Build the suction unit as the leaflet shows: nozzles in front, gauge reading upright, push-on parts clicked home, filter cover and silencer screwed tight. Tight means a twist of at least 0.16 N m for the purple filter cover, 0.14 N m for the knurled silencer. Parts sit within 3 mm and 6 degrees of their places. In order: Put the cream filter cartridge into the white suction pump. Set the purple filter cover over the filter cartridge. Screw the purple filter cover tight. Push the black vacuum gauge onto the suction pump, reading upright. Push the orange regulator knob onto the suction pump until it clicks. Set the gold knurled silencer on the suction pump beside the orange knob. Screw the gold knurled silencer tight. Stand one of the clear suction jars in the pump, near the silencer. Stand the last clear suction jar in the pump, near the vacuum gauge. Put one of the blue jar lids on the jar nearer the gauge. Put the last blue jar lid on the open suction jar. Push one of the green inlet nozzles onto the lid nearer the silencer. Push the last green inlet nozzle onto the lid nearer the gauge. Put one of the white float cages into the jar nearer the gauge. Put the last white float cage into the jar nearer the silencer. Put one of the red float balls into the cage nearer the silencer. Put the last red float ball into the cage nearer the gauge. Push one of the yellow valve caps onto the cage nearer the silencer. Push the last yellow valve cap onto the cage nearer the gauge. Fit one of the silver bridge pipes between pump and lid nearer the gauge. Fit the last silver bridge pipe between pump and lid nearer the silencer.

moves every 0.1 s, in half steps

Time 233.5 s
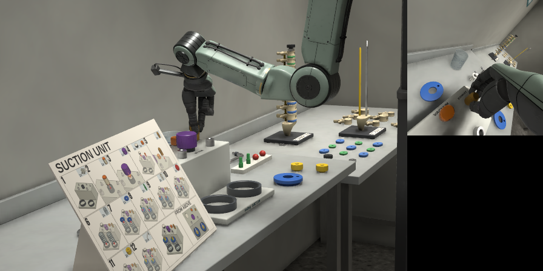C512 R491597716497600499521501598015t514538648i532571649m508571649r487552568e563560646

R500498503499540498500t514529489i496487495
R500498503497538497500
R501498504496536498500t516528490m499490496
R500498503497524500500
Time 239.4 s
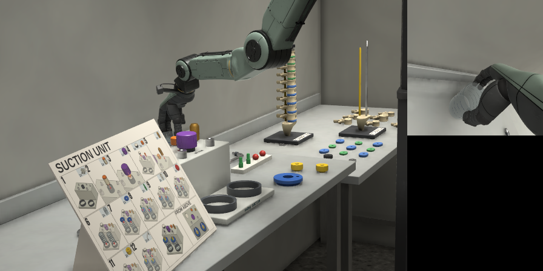C512 R471617778500600500459499591074t520510649i531603650m508603650r487548578e540542686

R500496500500498500500i499494500m500492499r500500496
R500478500500492500500
R502456499500486500500r500500497
R511432491500478500500t500512499m500493499r500501497
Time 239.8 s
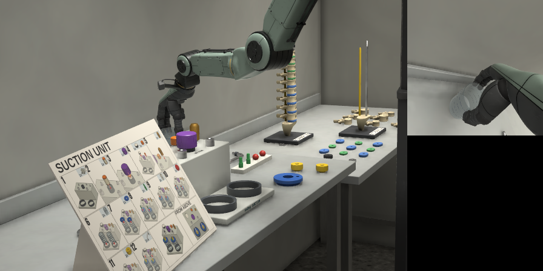C512 R471612778500600501453499588073t520510649i530603650m508603650r487548573e541543686

R518416482500472500500
R532422467500470500500r500501497
R548434454500470500500
R558448442497470500500r500501497
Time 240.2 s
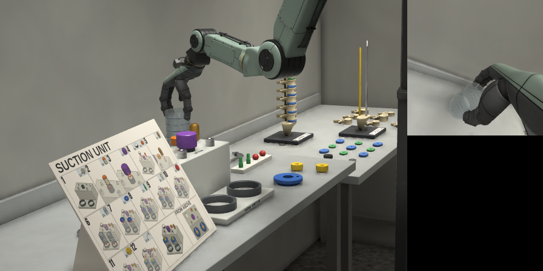C512 R478595772499600502435498576073t520510649i530603650m508603650r487550570e549549680

R566460430497468500500
R570468422499468498500
R570470419499468498500r500501499
R568470416497466500500
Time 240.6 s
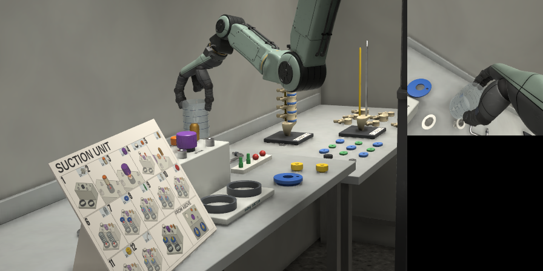C512 R493587755499600502419498558073t519510648i530603650m508603650r487551567e561555668

R562470413496466498500
R558470411496466498500
R554470409497468497500
R550470405497468497500
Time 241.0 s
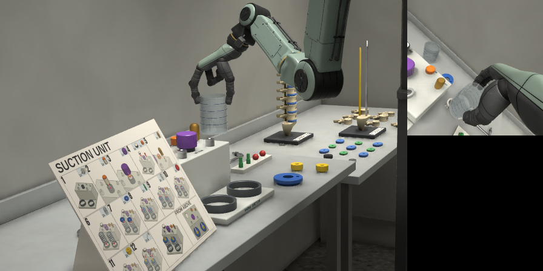C512 R506580736499600502407498536073t519510648i530603650m508603650r487551567e568559657

R545468401497466500500
R539468401497466500500
R536470401496466498500
R532472399496466498500
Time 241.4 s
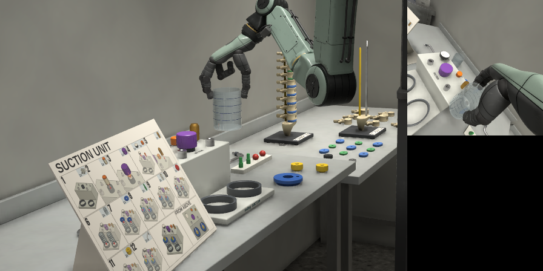C512 R514574717498600502401498514073t519510648i530603650m508603650r487551567e574561647

R528474400497468497500
R523494407497468497500
R519526421496466498500
R513560439497466500500
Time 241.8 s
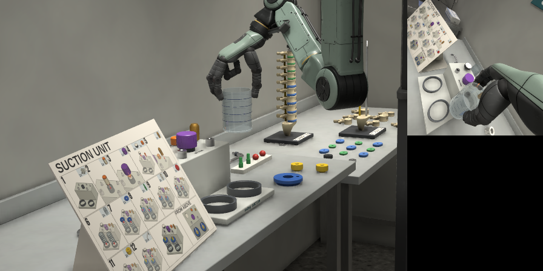C512 R520572694499600502401499486073t519510648i530603650m508603650r487551567e578561636

R509588458497468500500
R506602474497468500500
R503606485499466498500
R501590492500470500500
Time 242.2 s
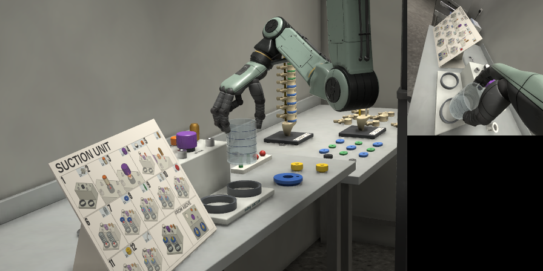C512 R522594687499600500408499461073t519510648i530603650m508603650r487551567e581560628

R500566497500478500500
R500540500500486500500
hold
hold
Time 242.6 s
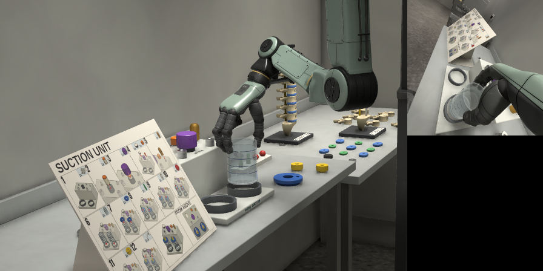C512 R522604687499600500413499450073t519510648i530603650m508603650r487551567e581560629

R500498500
hold
R502504499
R504510499499500498500
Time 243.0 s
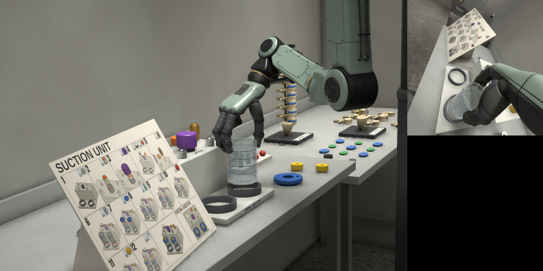C512 R522604687499600500413499450073t519510648i530603650m508603650r487551567e581560629

R504514499
R502512499
R502512499
R500514500
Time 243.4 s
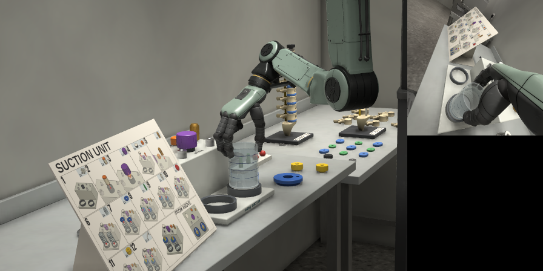C512 R523607687500600499413499450073t519510648i530603650m508603650r487551567e581560629

R500518500
R500518500
R500514500
R500508500
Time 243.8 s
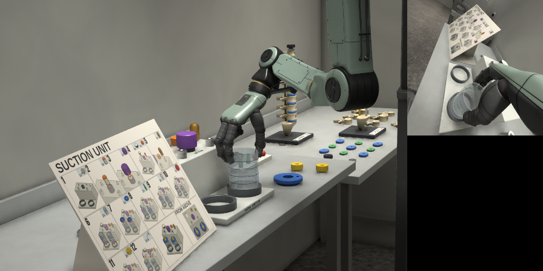C512 R523611687500600499413499450073t519510648i530603650m508603650r487551567e581560628

R500504500
R500502500
hold
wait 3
R502498499
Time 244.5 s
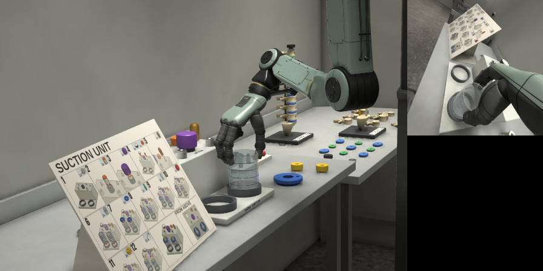C512 R523612687500600499413499450073t519510648i530603650m508603650r487551567e581560628

hold
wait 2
R500498500t499506500i500497500m500497500
Rt500499500i500499500m500499500
R500496500i500501500m500501500
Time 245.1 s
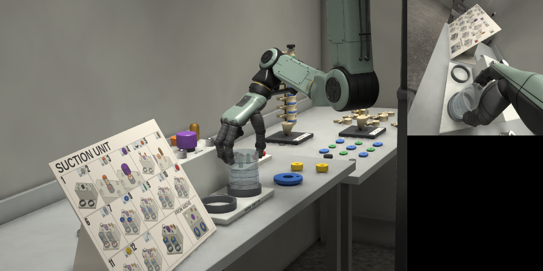C512 R523611687500600499413499450075t519509648i531603650m508603650r487551567e581560628

R500496500
R500496500t501500500i500502500m500501500
R500494500t500499500i500502500m500501500
R500480500t500495500i500505500m500505500r500500501
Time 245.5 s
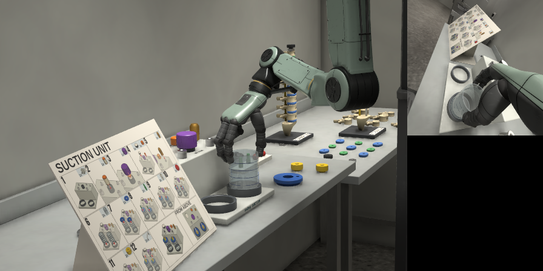C512 R523610686500600499413499450078t520508649i531605650m508605650r487551567e581560628

R497460500t500493500i500506500m500507500r500498506
R494438500m500505500
R486422502r500499506
R463420503500498500500r500499507
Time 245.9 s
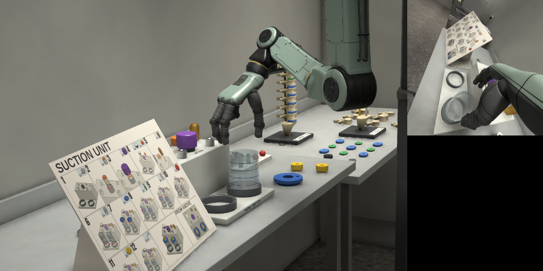C512 R520595687500600500413500450090t520501649i531610650m508611650r487549574e580560631

R440426504r500499506
R421444507499498498500
R409462507
R400478506r500500501
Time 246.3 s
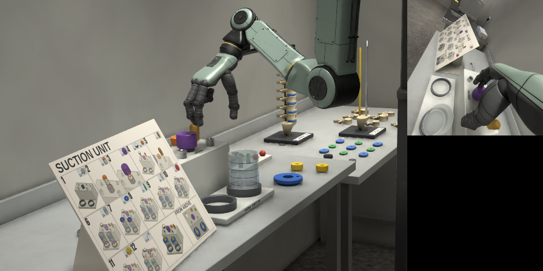C512 R505585688501600500414501449090t520501648i531610650m508611650r487548579e574561643

R397490506
R396498508500498503500
R396504508
R399508508
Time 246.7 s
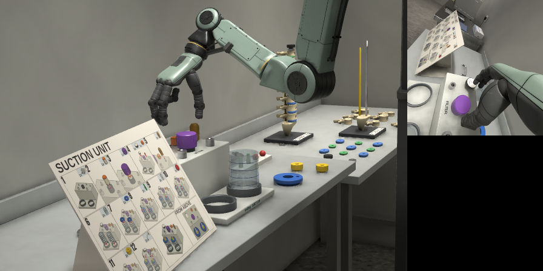C512 R479584689501600500415501448090t520501648i531610650m508611650r487548580e561559654

R399508508
R399508508
R397512506501498502500
R399518508
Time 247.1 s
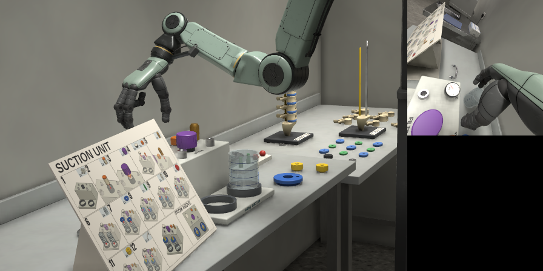C512 R457586690502600500415501447090t520501648i531610650m508611650r487548580e547554662

R399524508
R403534509501500504500
R410546509
R426560506
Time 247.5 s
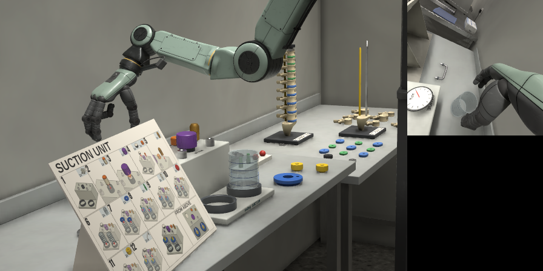C512 R436594692501600500415501447090t520501648i531610650m508611650r487548580e532547667

R444570506501498502500
R469564503
R490550503
R500528503
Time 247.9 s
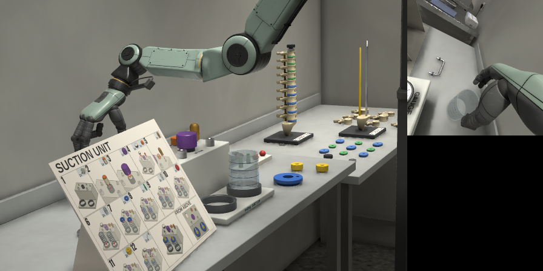C512 R430606692501600500416501446090t520501648i531610650m508611650r487548580e526542669

hold
R501502502
hold
R500504500
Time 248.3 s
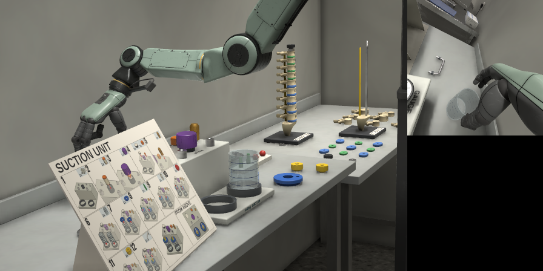C512 R430607692501600500416501446090t520501648i531610650m508611650r487548580e526542669

R500512500501500502500
R500524503
R500534503
R498538501
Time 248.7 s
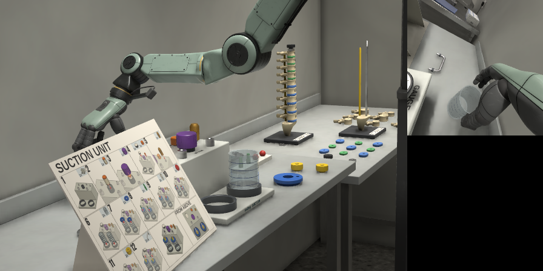C512 R430613693500600500416500446090t520501648i531610650m508611650r487548580e525542670

R500534500
R500522500
R500510500
hold
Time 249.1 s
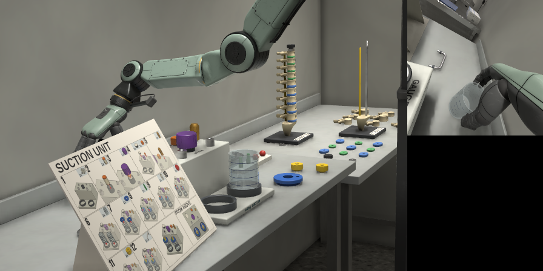C512 R429617693500600501416500446090t520501648i531610650m508611650r487548580e524541670

R502500499
hold
Rt500503500i500498500m500498500
Rt500506500i500495500m500495500
Rt500506500i500495500
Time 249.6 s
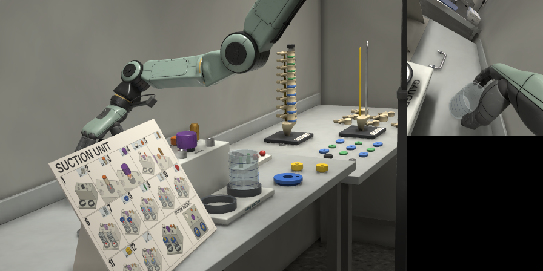C512 R429617693500600501416500446088t520503648i531609650m508610650r487548580e525541670

Rt500506500i500495500m500495500
Rt500505500i500495500m500495500
Rt500505500i500495500m500495500
Rt499500500i500499500m500495500
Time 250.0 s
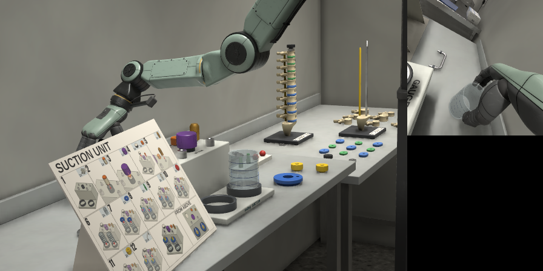C512 R429617693500600501416500446075t520508648i531603650m508602650r487548580e525541670

Rt500503500i500499500m500499500
Rt500509500i500497500m500498499r500500497
Rt501514500i500495500m500496499r500500496
R500496500i500494500
R500480500i499493500m500493500r500500496
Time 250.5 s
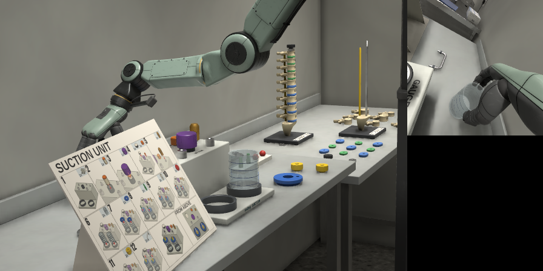C512 R429617693500600501416500446073t520511649i531603650m508603650r487548576e525541670

R500458500
R504432499503498503500r500500497
R510412499505496506500m500494499r500501497
R516402494505496506500
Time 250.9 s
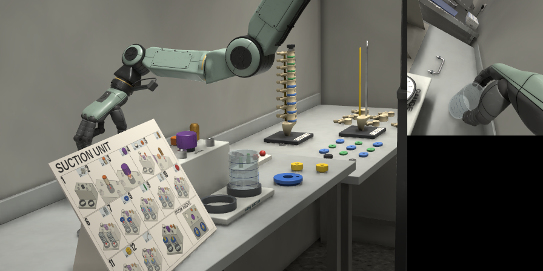C512 R430603693497600503417499445073t520510649i531603650m508602650r487549572e528544668

R520402486505496506500r500501497
R525408474507494508500
R530412464507492508500t500513499r500501497
R538418455505494506500
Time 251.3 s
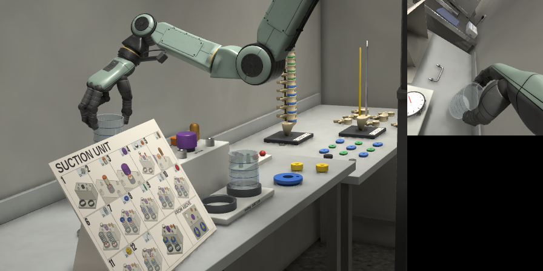C512 R435584689492599507419497442073t520510649i531603650m508602650r487550569e534549664

R544426447504494505500
R556436442504494505500r500501499
R567446443504494505500
R578458446503496503500
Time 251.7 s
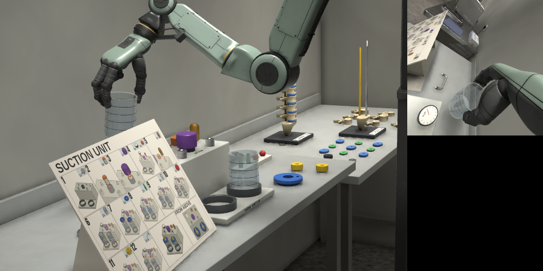C512 R448567676485598512422496438073t520510649i531603650m508602650r487551567e543554657

R586470450501496502500
R593482455501496502500
R597490459500496500500
R601500464499496498500
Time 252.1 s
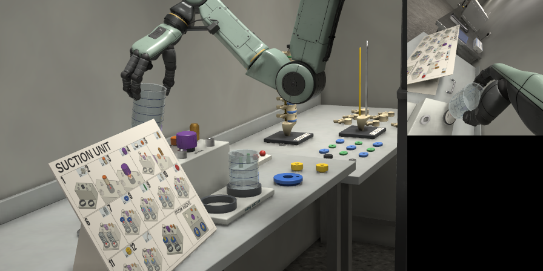C512 R468562666483598513423495436073t520510649i531603650m508602650r487551567e558559649

R600510467500494497500
R597520472499492496500
R594530475498492494500
R582544479496488493500
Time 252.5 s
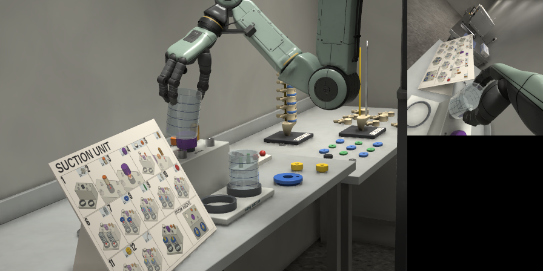C512 R490566660484598512426496432073t520510649i531603650m508602650r487551567e576561639

R571556484495484491500
R553564489494482490500
R537570494494482490500
R521576497495480488500
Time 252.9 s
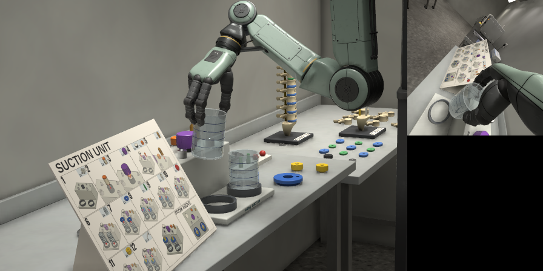C512 R501578657488599506434497425073t520510649i531603650m508602650r487551567e585560632

R513578500495480485500
R504576502497482487500
R498574504497484490500
R497562503496488493500
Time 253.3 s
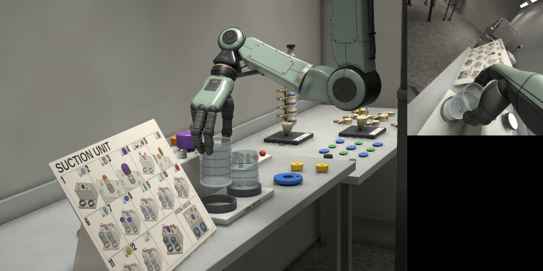C512 R504598657498600501447500415073t519510649i531603650m508602650r487551567e583560634

R498544501499492496500
R500522500
hold
R500498500t501512500
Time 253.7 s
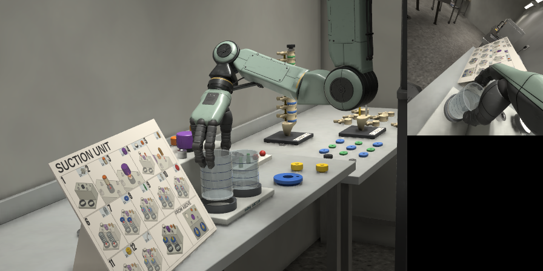C512 R504604657500600501450500413073t519510649i531603650m508602650r487551567e582561635

hold
hold
hold
R502506499
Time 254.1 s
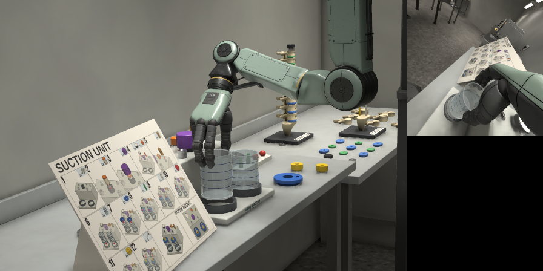C512 R504604657499600501450500413073t520510649i531603650m508602650r487551567e582561635

R503512497
R500514497
R499512498
R500514500
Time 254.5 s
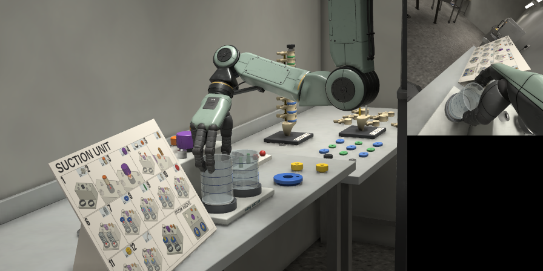C512 R504607657500600501450501413073t520510649i531603650m508602650r487551567e583560634

R501516502
R500518500
R500516500
R502512499
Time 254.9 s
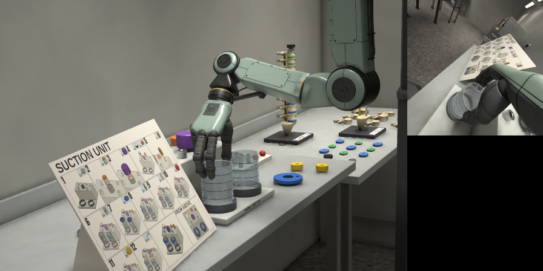C512 R504611657500600501450500413073t520510649i531603650m508602650r487551567e583560634

R500506500
R500502500
hold
hold
Rt501506500i500497500m500497500
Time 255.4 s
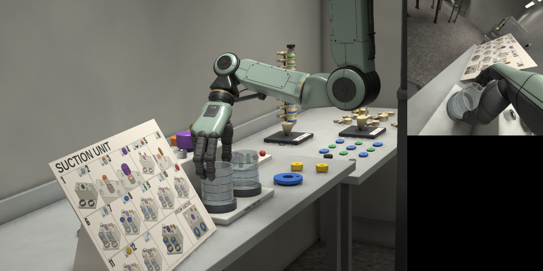C512 R504612657499600501450500413073t520510649i531603650m508602650r487551567e583560634

R500498500t499500500i500499500m500499500
R500496500t500499500i500501500m500501500
R500496500
R500496500t501500500i500502500m500502500
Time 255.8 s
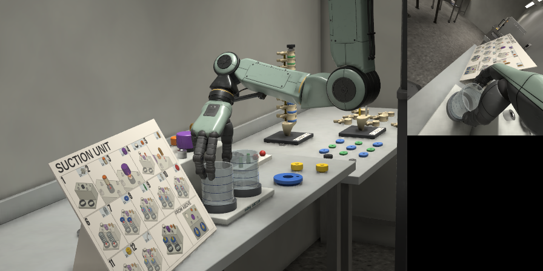C512 R504611657499600501450500413076t520508649i531604650m508603650r487551567e583560634

R500494500t500499500
R500478500t500495500i500505500m500505500r500500501
R498458501t500492500i500508500m500508500r500498506
R491436502500502500500t500493500m500507500r500497508
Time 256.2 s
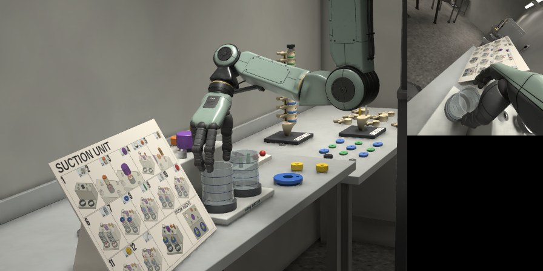C512 R504604657499600501450500413089t520502649i531611650m508610650r487550571e583560634

R480422507500506500500r500497508
R456424516499508498500r500499506
R431436527499508498500m500501500r500500504
R413454537499508498500
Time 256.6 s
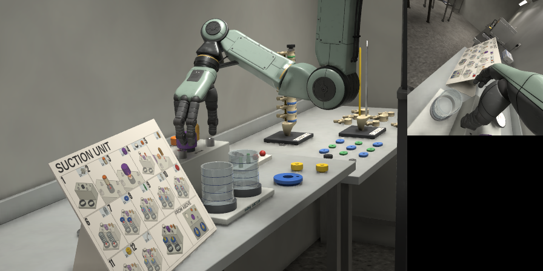C512 R492589661500600501445501416094t520500649i531612650m508612650r487548578e573561642

R407472542500510500500r500500502
R408484550500510500500
R413494556498510501500
R420502566500510503500
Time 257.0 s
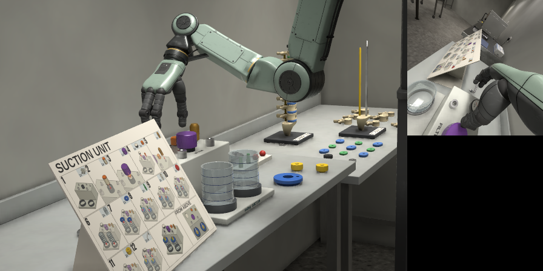C512 R474586671500600500440500420094t520500649i531612650m508613650r487548580e555558653

R429508577501510502500
R444512588501510502500
R460516598501510502500
R477520602501510502500
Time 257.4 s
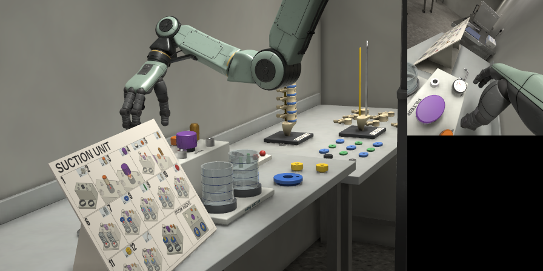C512 R460589692501600500434500425094t520500649i531612650m508613650r487548580e543552665

R488526603501510502500
R499536601501510502500
R505546598501510502500
R509558590503510500500
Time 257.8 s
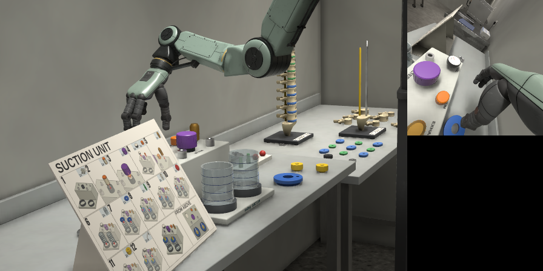C512 R460597714500600499428500430094t520500649i531612650m508613650r487548580e538546677

R512568579503510500500
R512580563503508500500
R509586545503508500500
R507574523503508503500
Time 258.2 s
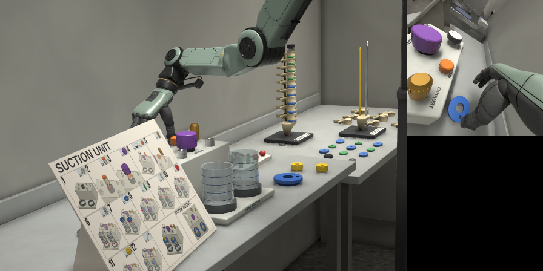C512 R461612726501600499424500435094t520500649i531612650m508613650r487548580e536540686

R506554510503506503500
R504530502503504500500
R502510499
hold
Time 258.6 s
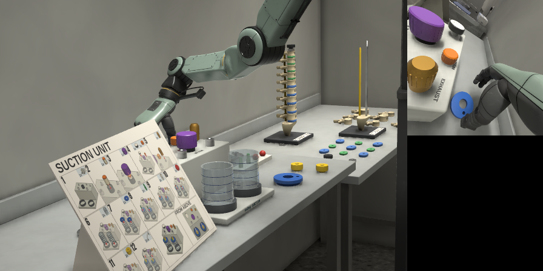C512 R462619727500600500422500437094t520500649i531612650m508613650r487548580e536539687

hold
R500506500
R500520500e498518501
R500534500e500536500
